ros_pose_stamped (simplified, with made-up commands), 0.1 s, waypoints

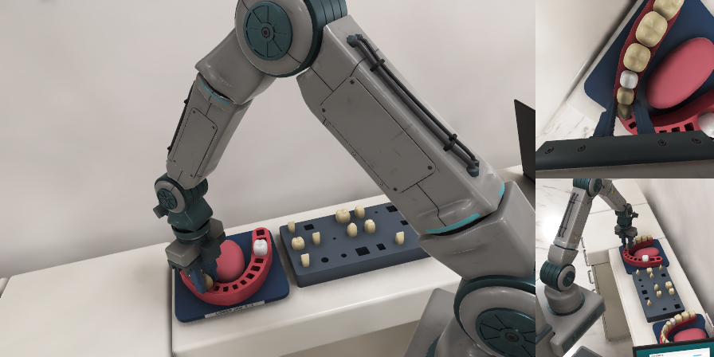R 559 25 60, 1 0 -100, 3 -100 0, 26. Base. Camera 78 379 627, 54 -66 -52, -81 -58 -11
pose: {position: {x: 0.5586, y: 0.0254, z: 0.0603}, orientation: {x: 1.000, y: 0.016, z: 0.004, w: 0.002}}
gripper: {position: 0.0261}
base: {forward: 0.0000, left: 0.0000, turn_left: 0.000}

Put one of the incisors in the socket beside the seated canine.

pose: {position: {x: 0.5586, y: 0.0254, z: 0.0692}, orientation: {x: 1.000, y: 0.016, z: 0.002, w: -0.001}}
base: {forward: -0.0001, left: 0.0000, turn_left: -0.001}
